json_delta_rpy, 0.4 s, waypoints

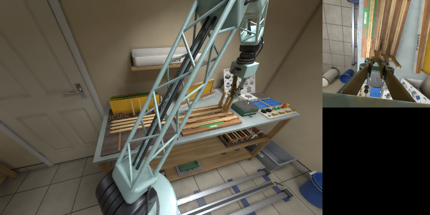R -753 -395 220, -15 0 -99, -2 -100 0, 21. Base. Head -106 37. Camera -44 126 629, -22 -77 -60, -96 27 0

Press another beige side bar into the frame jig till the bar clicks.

{"arm": {"position": {"x": -26.1, "y": 2.5, "z": -7.3}, "rotation": {"roll": -0.1, "pitch": 1.1, "yaw": 0.0}, "grip": 0.06}, "base": {"forward": -0.2, "left": 0.1, "turn_left": 0.0}}
